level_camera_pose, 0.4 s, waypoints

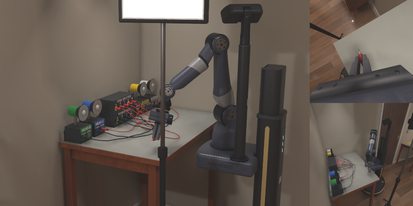R 6 696 2077, -24 93 -29, -77 0 64, 11. Base. Camera 1563, 0 25 97, 100 0 0
R501674769476593471423500564011 B500500500

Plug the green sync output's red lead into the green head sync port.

R480669778466593485458500591000
